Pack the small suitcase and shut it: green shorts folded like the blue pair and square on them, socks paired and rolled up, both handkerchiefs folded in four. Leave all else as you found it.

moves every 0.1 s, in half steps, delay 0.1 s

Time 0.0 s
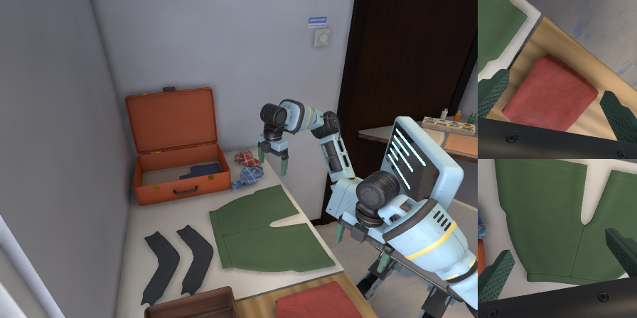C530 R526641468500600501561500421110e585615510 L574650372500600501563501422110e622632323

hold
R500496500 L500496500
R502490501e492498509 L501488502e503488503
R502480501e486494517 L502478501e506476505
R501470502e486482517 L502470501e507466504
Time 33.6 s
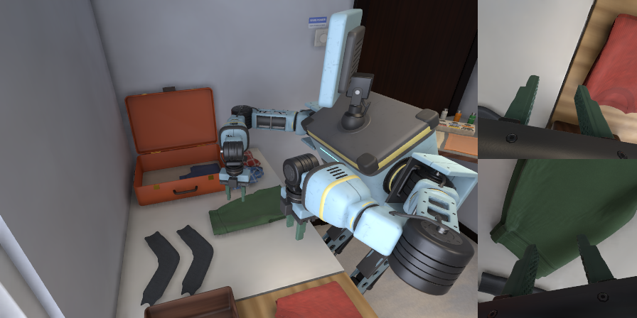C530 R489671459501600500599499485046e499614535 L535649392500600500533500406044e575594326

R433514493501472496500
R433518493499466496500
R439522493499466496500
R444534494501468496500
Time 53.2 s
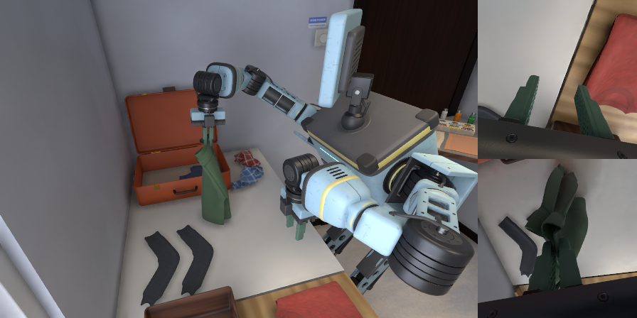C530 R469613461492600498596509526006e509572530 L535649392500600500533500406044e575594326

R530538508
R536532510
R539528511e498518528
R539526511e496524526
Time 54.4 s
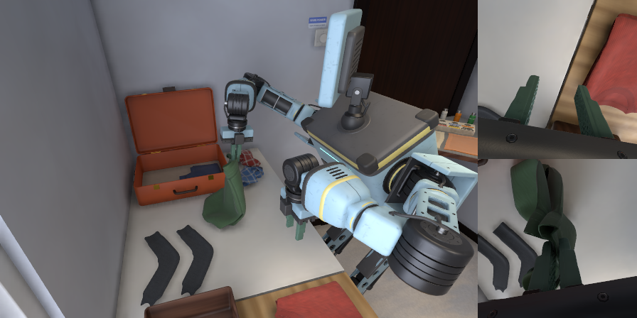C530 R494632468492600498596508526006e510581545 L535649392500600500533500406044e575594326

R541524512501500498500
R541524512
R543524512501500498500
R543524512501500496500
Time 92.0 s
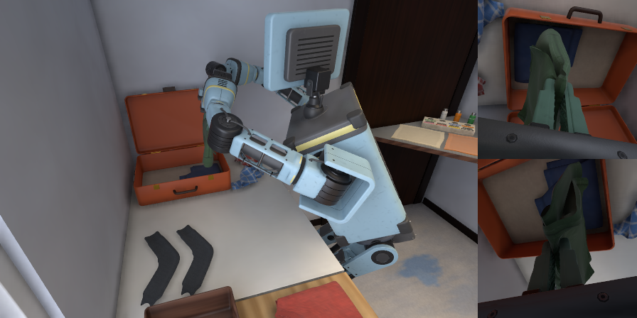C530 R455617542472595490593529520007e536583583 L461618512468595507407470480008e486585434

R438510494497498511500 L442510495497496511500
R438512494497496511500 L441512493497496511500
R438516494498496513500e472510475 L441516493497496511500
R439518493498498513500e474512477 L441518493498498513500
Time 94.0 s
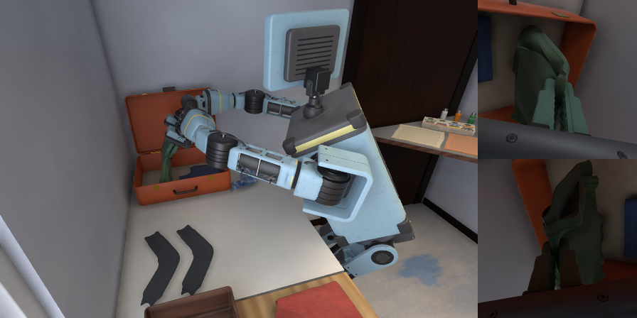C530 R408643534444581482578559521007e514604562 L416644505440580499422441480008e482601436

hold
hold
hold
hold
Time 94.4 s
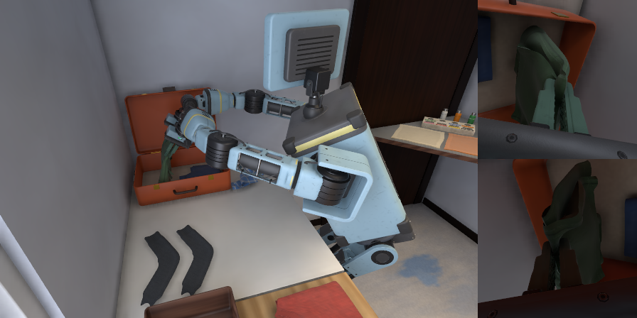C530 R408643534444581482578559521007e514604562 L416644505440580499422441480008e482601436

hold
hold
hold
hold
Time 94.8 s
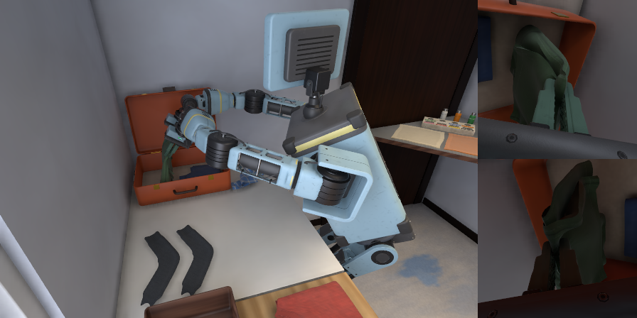C530 R408643534444581482578559521007e514604562 L416644505440580499422441480008e482601436

hold
hold
hold
hold
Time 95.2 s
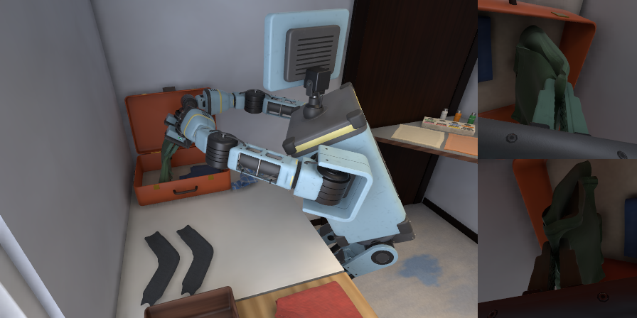C530 R408643534444581482578559521007e514604562 L416644505440580499422441480008e482601436

hold
hold
hold
hold
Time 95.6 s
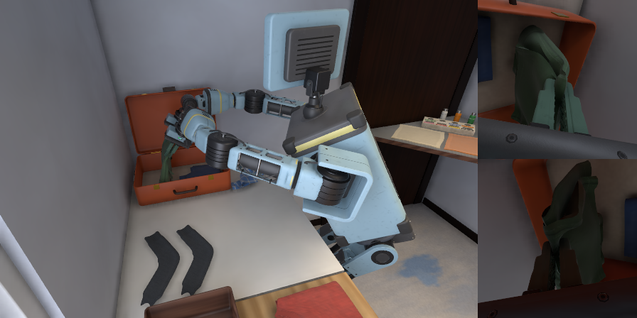C530 R408643534444581482578559521007e514604562 L416644505440580499422441480008e482601436

hold
R507506502 L506506500
R514514504 L513514502
R523524508 L523522506
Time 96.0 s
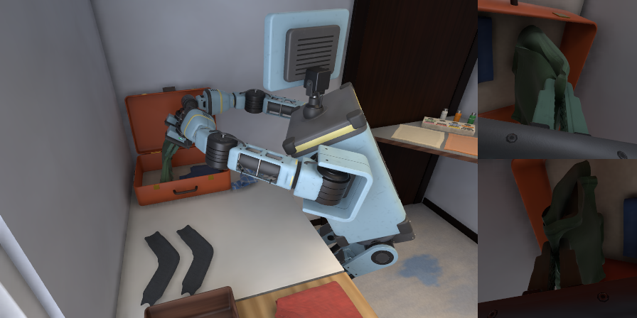C530 R410645535444581482578559520007e515604564 L417646505440580499422441480008e482601436

R528526508 L528526508
R528528510500502500500 L530528508
R528528508 L529528506
R528530508 L527530506
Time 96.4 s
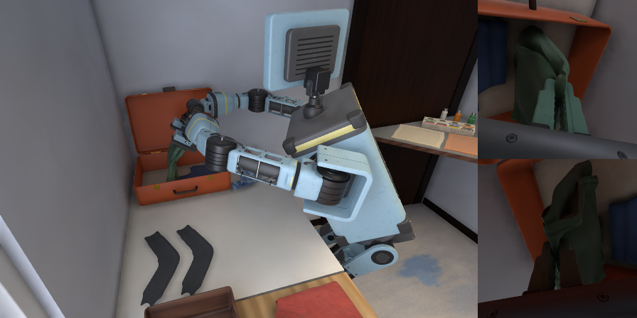C530 R416651536444581482578559520007e519606572 L424651507440580499422441480008e481604435

R528530508 L527530506499500498500
R528530508501500498500 L530530508
R528530508 L529530506e499506504
R530528508 L529528506
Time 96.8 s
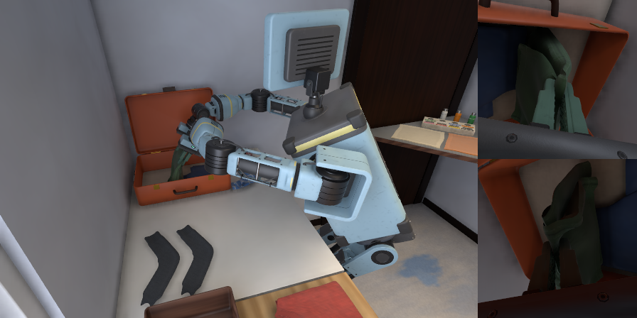C530 R422657538445582482579558520007e523608578 L430658509441581499421442480008e481606435

R530528510e521502527 L530526508501500498500
R533526511501500496500e517502522 L532528509501500496500
R533524511502500493500e516498518 L532526509500500494500
R534524508503500491500 L534524508501500491500
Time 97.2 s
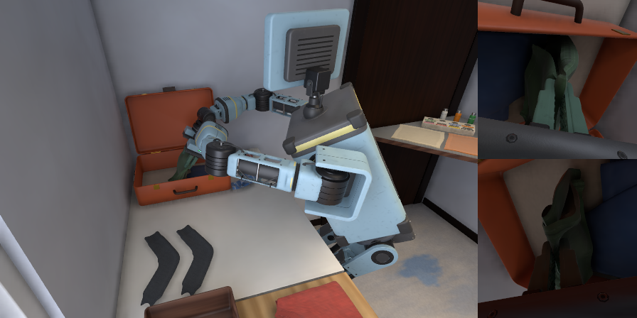C530 R429663540447583483581555521007e527608583 L436664511443582500419444479008e481608435

R535524510503500491500 L536524510503500489500
R536522510503500489500 L538522509503500489500
R537520512503500489500 L538520509503500489500
R530514510501500491500 L531516507501500491500
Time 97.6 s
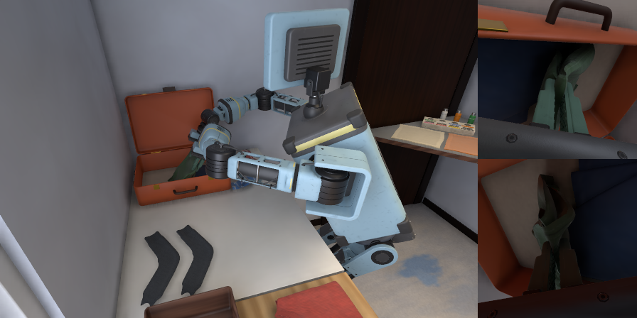C530 R437668542454587485585549522007e530608586 L444669513450587502415452478008e481611436

R523510506502500493500 L521510506502500493500
R511506503 L511504503
hold
hold
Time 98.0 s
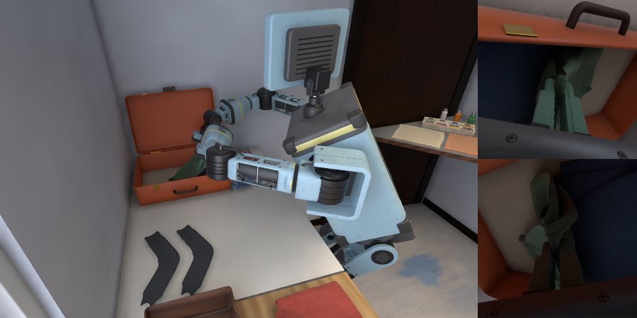C530 R440669542457589485586546522007e531608587 L447670513453588503414454478008e481612436

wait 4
R507504504501500496500 L507504502501500496500
R515508508503500491500 L514510506501500491500
R522514512504500486500 L522516510504500486500
R526516511503500482500 L526518511505500482500
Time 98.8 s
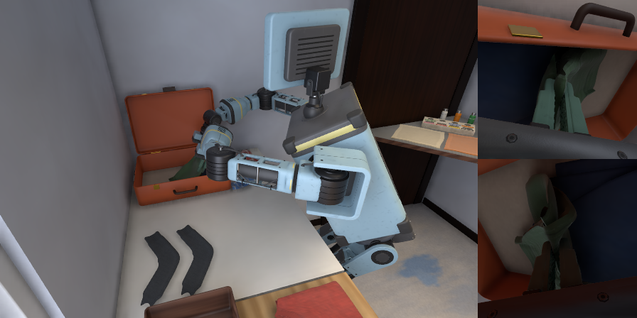C530 R442671543461591486588541523007e531608587 L449671514457590503412458477008e481614436

R527520513504500480500 L528518510504500480500
R526520511507500481500 L529520512504500480500
R528520510506500479500 L528522510506500479500e500512500
R528522510504502480500 L528522508506500479500
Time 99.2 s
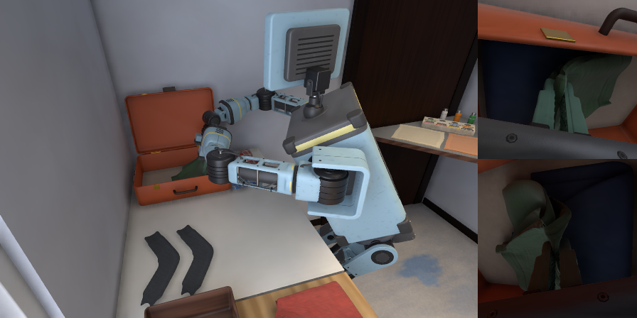C530 R448675546474596490593528524007e530609586 L456676517470595507407473476008e481617437

R528522508505500482500e491500492 L525520507505500482500
R525522507505500482500e491500490 L525522507505500482500
R525522507505500482500e491504490 L525524507505500482500
R523524506505500484500e491506490 L523524506504500484500
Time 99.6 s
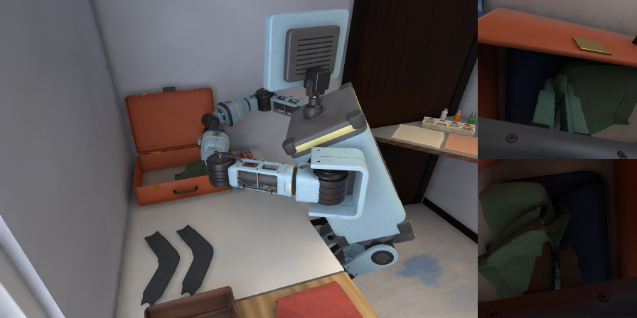C530 R453680548488599493596514525007e528609584 L461680518484598510404487475008e481621437

R518522505504500486500e491506490 L520522504504500486500
R513514502503500489500e491504490 L513514502503500489500
R506506500
R502504501
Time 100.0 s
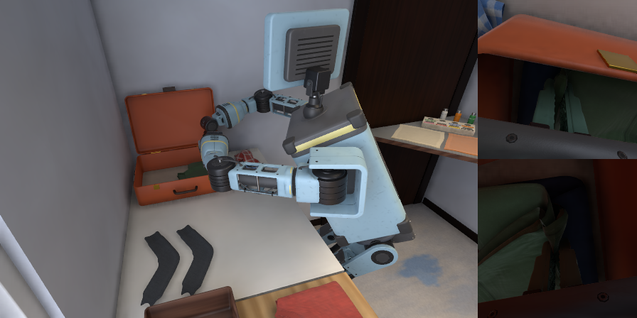C530 R457684548497600496597504525007e527610583 L465684519493599512403496475008e482624437

hold
L500500500
hold
R502502501501500498500 L502502499501500498500
R504510501504500486500 L504508501505500488500
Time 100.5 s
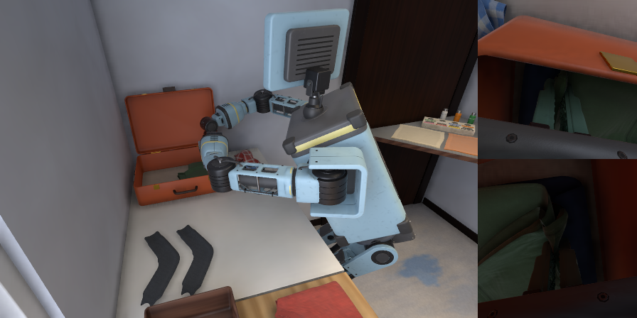C530 R457684549497600496597504525007e527611583 L465684519493599513403497475008e482624437

R507516502506500479500 L507516502506500479500
R504512501504500484500 L504514501504500484500
hold
L502504499499500498500
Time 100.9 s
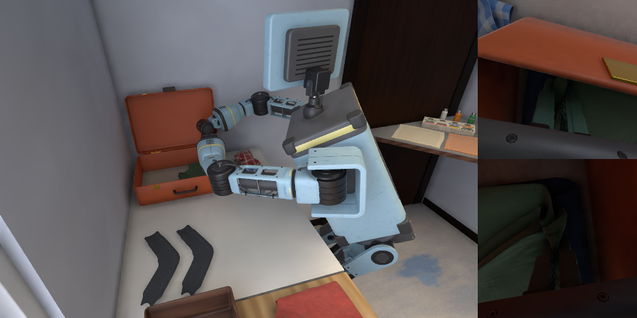C530 R458686549507600498597493525007e523612578 L466686519503599515403507475008e482627436

hold
R500502500500500500527 L500504500499500498526
R502502501501500496500 L502502501501500496500
R505500503501500491500 L506502500502500493500
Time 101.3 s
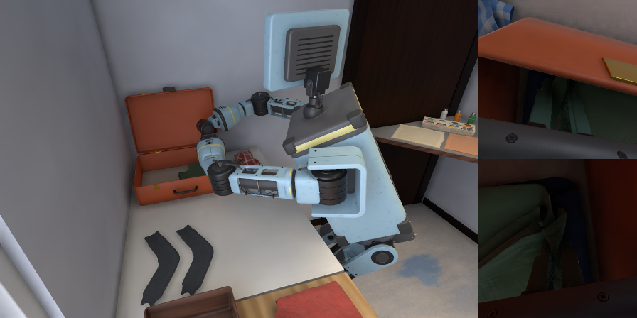C530 R458686549508600498596492525023e523612578 L466687520504599516404508475027e482628437

R506498500503500489500 L506500500503500491500
R508496500505500488500 L509496501502500487500
R511488503504500486500 L512488505504500486500
R514478504503500489500 L514478504503502489500
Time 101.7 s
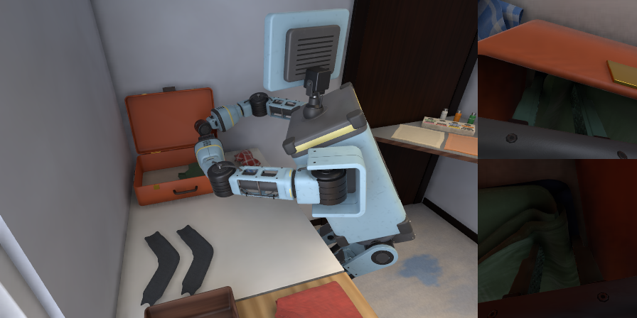C530 R460685549517598501595483525034e521612575 L468685520513598518405517475034e482629436

R508470500501500498500 L506470500501500496500
R499464498499500504500 L499464498499500504500
R495458497498500507500e509474510 L497460497499500509500
R494460495498500507500e509474508 L495458497498500507500
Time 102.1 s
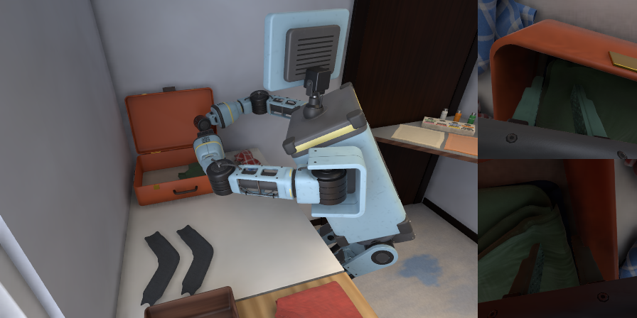C530 R461677549517599501595484525034e522608577 L468678520512598518404516475034e481625436

R494458495498500507500e509476508 L494458495498500507500
R494460494498500507500e508476506 L494460495498500507500
R494458494498500507500 L494460494498500507500
R492458494499500509500 L492458494498500507500
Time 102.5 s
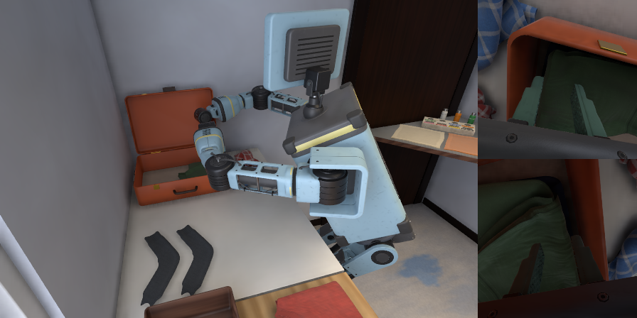C530 R459668548511599499596489525034e524603578 L467669519507598517404511475034e481619435

R490460495497500509500 L491460492497500509500
R490460495497500509500 L491458492497500509500
R489460493499500509500 L489460493497500509500e499466496
R489462493498500507500 L489462493499500509500
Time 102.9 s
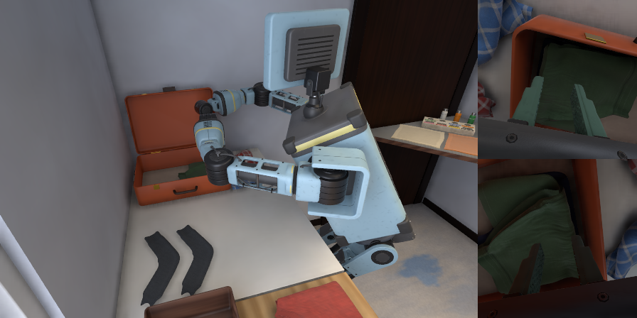C530 R457660547504600498597497525034e526599579 L465660517500599514403504475034e480613434

R491468492497500505500 L492468494498500507500
R494476495499500504500 L493476496
R498490499 L498488499
hold
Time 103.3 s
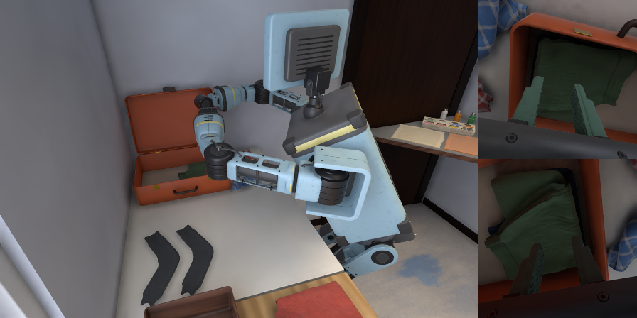C530 R456655546501600497597500525034e526598579 L463655516497599513403500475034e480610434

R499500498
hold
R500500500
hold
B501499503
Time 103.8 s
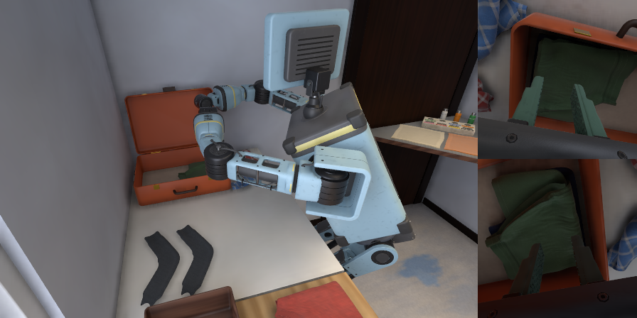C530 R456655546501600497597500525034e526598579 L464655516497599513403501475034e480610434

B503498513
B506496528
B510494542
B513492553
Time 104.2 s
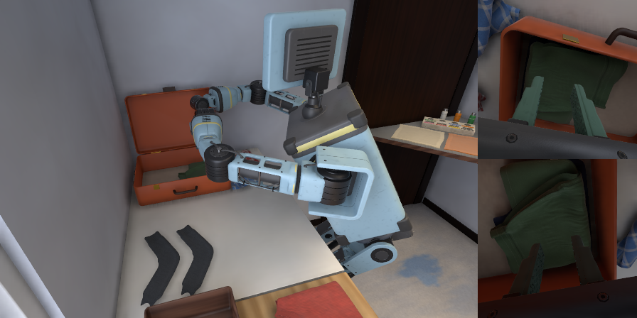C530 R448654537501600497595500532034e515598576 L458655509496599513405500468034e481610428

B515490563
B516490569
B517489573
L499500498 B518489573
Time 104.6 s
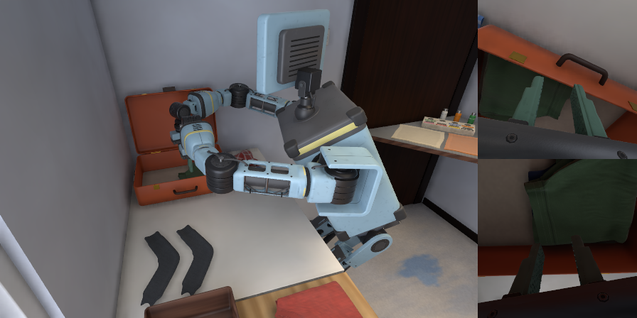C530 R430655513502600497586500551034e488598564 L446655487493599512414500449034e484610412

B517490571
B516491565
B514492558
B511493546
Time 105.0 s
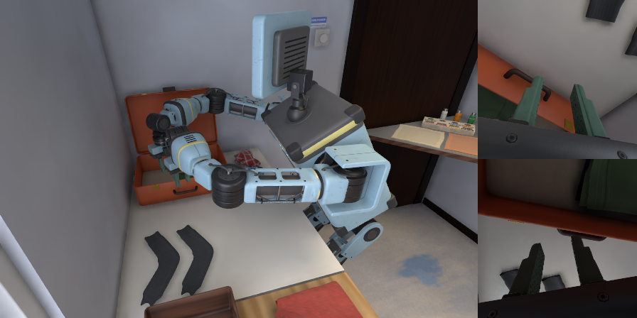C530 R417655485503600498574499567034e464598547 L437655462491599511426501433034e490610397

R500500500498500501500 B508495533
B504497519
R502498501
hold
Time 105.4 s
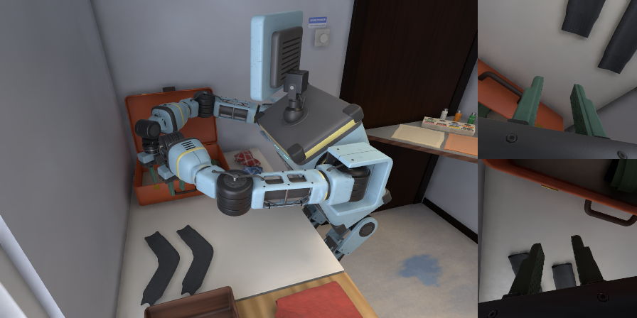C530 R414655475503600498570500572034e457598540 L436655454491599510430501428034e493610392

hold
hold
hold
R500502492500508500508 L498502480500496500510
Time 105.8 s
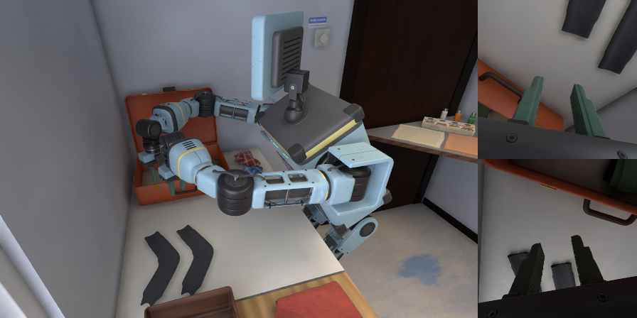C530 R414655476503600497570500572034e457598540 L436655454491599510430501428034e493610393

R499502482500518500500 L495504457500494500500
R498506473498526499500 L493508437500492500500
R495508470498532499500 L490510428500490500500
R494508468498534499500 L489512424500488500500
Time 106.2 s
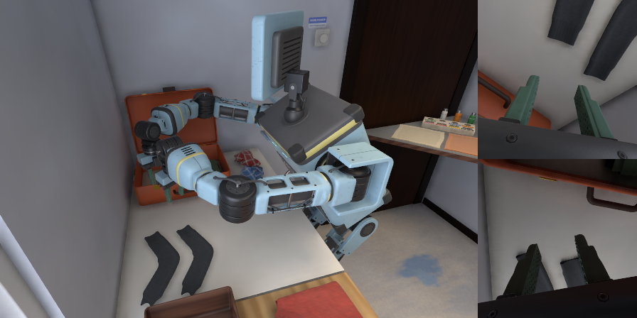C530 R414656471503600496581500558042e457599536 L435657442490599509435500424044e495611384

R496506468498534501500 L492512425500486500500
R497508470498534501500 L492512427500486500500e518502455
R497510470498534499500e501498477 L491512430500488500500
R497512470498536499500 L491512430500488500500
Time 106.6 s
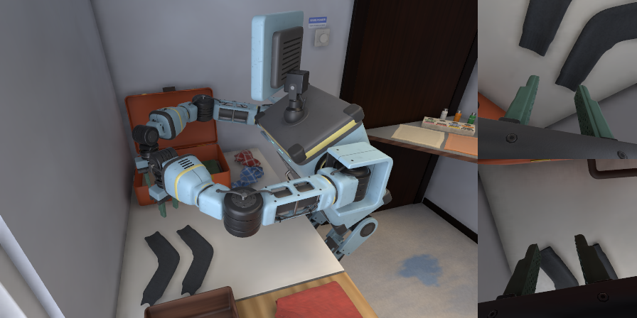C530 R413658464502600494594501535042e456599531 L433659426489599508442500418044e499612374

R496510472498536501500 L492514433500488500500
R496514474498534499500 L491514438500488500500
R496512474496532499500 L491514442500488500500
R498514473498532499500 L493514444500488500500
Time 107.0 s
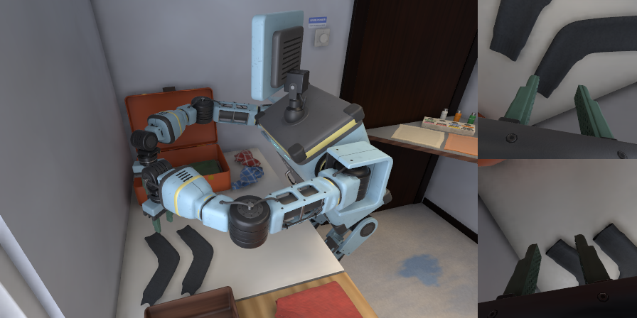C530 R412660458500600491600500510042e456600526 L431662413488599507450501413044e502614368

R496514474498534501500 L494514445498488501500
R496514474498536501500 L492514448498488501500
R497514476498534499500 L493516450500488500500
R496518474498534499500e503502476 L493518450500488500500
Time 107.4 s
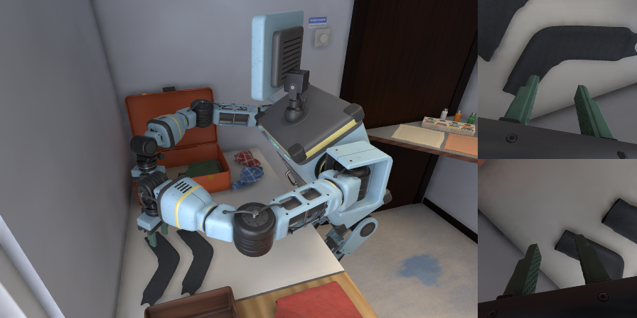C530 R412663452498600490599500484042e456602521 L429665401488599506458500409044e505616364

R497520470498534501500 L492522446500488500500
R497522470498534501500 L491524444500490500500e509504487
R496528468498534501500 L491526442500490500500
R495532470499534502500 L491528444500490500500
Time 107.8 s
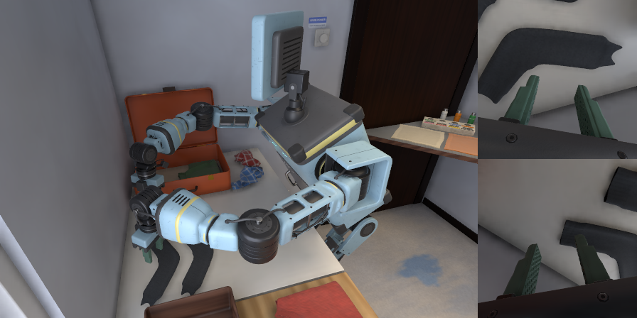C530 R411668446496599490591500459042e457604515 L428670389487599505465500406044e507618361

R495534470499534502500 L492530446500490500500
R496536472498534501500 L491530450501490502500
R496536472498534501500 L493532456501490502500
R498540473498534501500 L494534460498490501500
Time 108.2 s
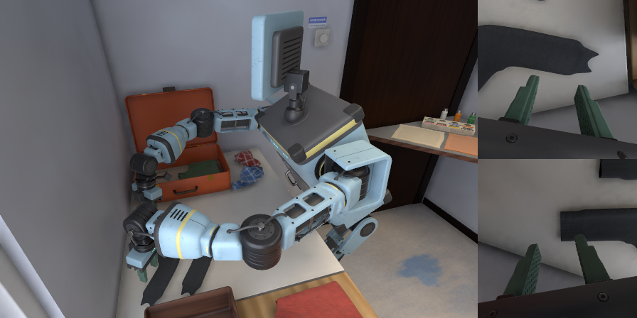C530 R410676440492599490578500437042e458609507 L426677379486599504473501404044e508621359

R499540475499534502500 L494532466498490501500
R499534482499528502500 L495526476500492500500
R498522488498518501500 L495518485
R498512494498510501500 L498510494500498500500
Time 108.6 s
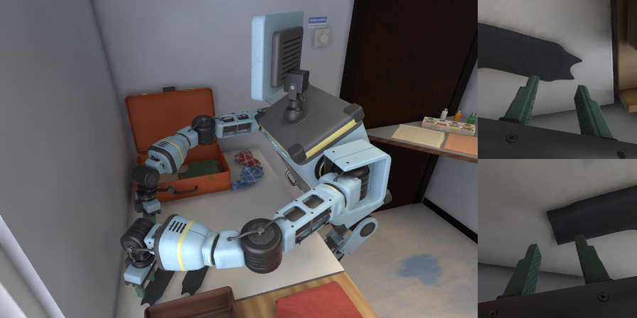C530 R410683435490599491564500423042e460613502 L425683373486599503478500402044e508624360

hold
L500500500
hold
R500500500
R501508498502498499500 L501508498
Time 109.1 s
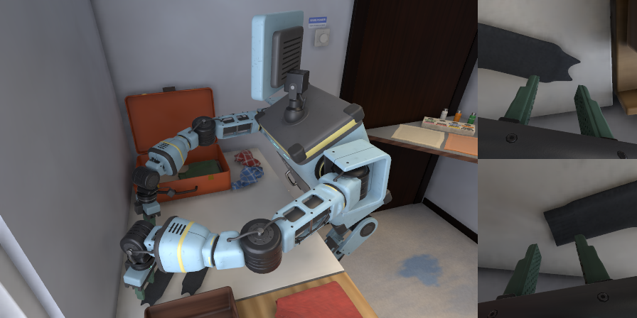C530 R410684435489599491562500422042e460614502 L425684373486599503478500402044e508624360

R503518497502496499500 L503518495499502498500
R505526494501494498500 L502526493499504498500
R503532495501492498500 L500530494499504498500
R503534497e506514486 L501534496499504498500
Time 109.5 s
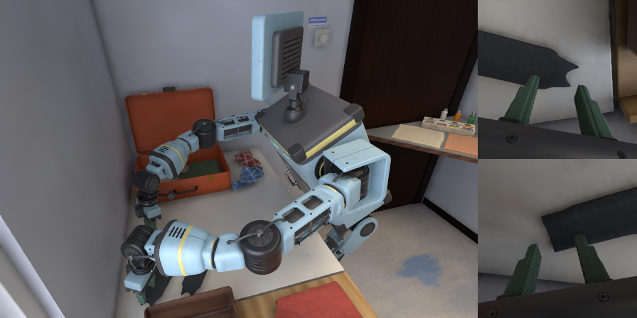C530 R410689434491599492566500424042e461617499 L425688372488599503476500403044e508627361

R500532500 L501534498
R500524500 L501528502
R500520500500498500500 L500520500
L500510500
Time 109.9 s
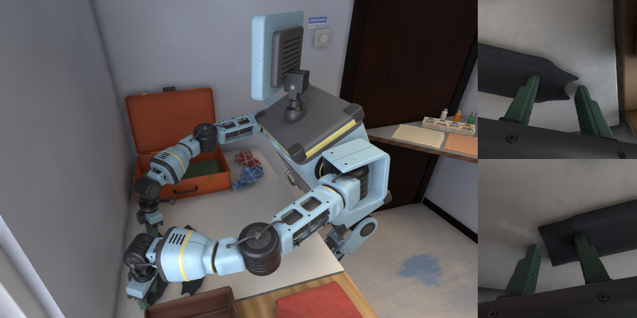C530 R410694434491599492566500425042e461620498 L425695371488599503475500403044e508630362

R500504500500500500500
hold
hold
R510504486500500500460 L505504517500500500460e501496496
R522504475500500500460 L508504533500500500460e502496493
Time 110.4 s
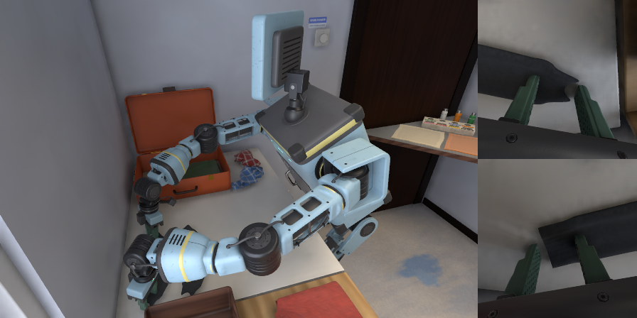C530 R411694434491599491566500425042e462620497 L425695372488599503475500403044e508629362

R519504480502500499461 L506504525500500500462
R508504493 L503504510
R500504500500500500500
hold
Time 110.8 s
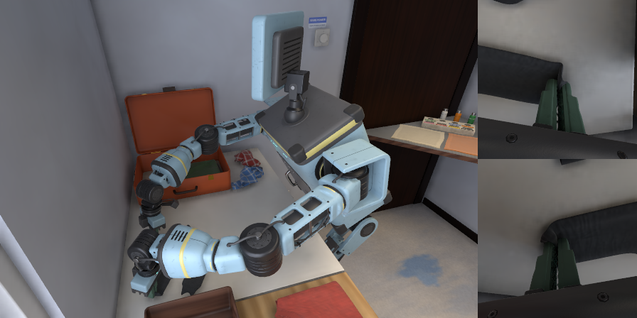C530 R414694431491599492566500425003e462620496 L426694376488599504475500403003e508629361

hold
R500504500
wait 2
R500490500 L499490498
R502474499 L502474499
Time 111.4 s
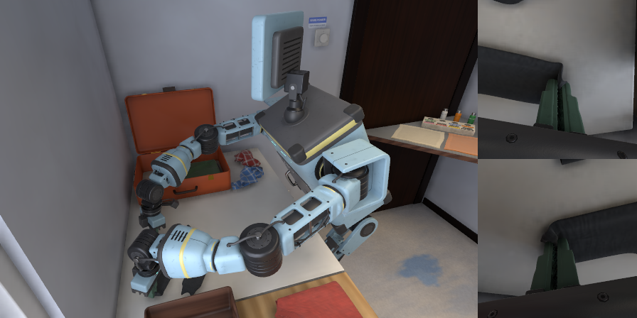C530 R414694431491599492566500425003e462620496 L426694376488599504475500403003e508629361

R504456501 L504456501
R507448502 L507448502
R509444503 L509444503
R514446504e494456514 L514446504
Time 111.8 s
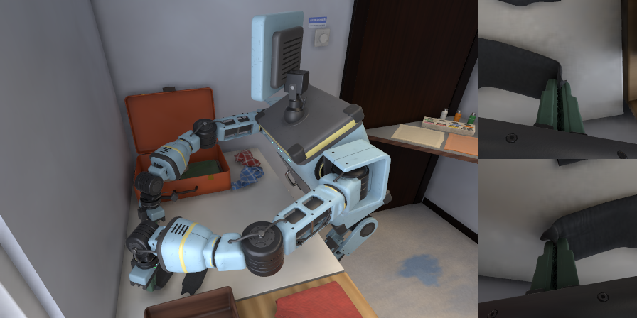C530 R415683431491599492566500425003e460613500 L428683376488599503475500403003e509624358

R518448505e495454518 L520450504
R525452507e493462525 L527452506
R536462508e492468530 L536460510
R541468512e493466531 L543468512
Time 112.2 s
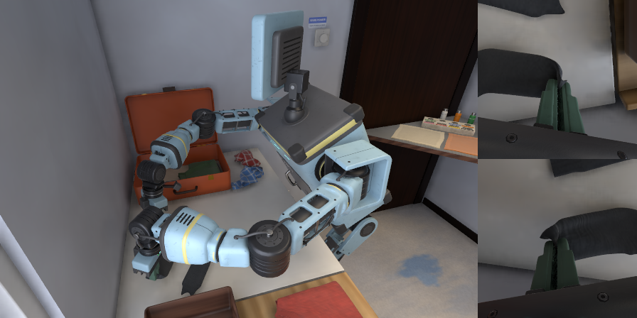C530 R420673432491599492566500425003e459604505 L434674378488599503475500403003e513620353

R548472513 L546472513
R550480514 L548480513499500498500
R550484514 L552486513
R552488513 L552490513e533488471
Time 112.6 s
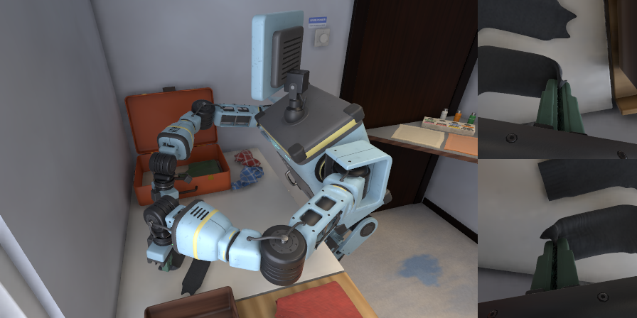C530 R431668435491599491566500425003e458598512 L444668381488599503475500403003e520618346

R554494513503500497500 L552494513499500496500e528490477
R555500515505500494500 L555498515498500494500
R555504515505500494500 L555504515500500492500
R552508513505500494500e502488506 L552508513500500492500
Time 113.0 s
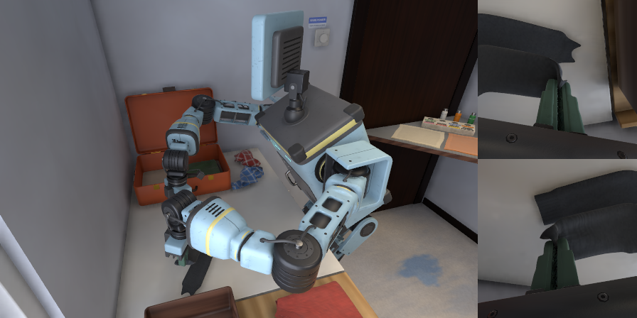C530 R443668438493600494566500425003e458595516 L456668384491600502475500403003e526617342

R543508510505500494500 L543508512498500494500
R531508507 L531508507498500494500
R516506505501500498500 L516506504
hold
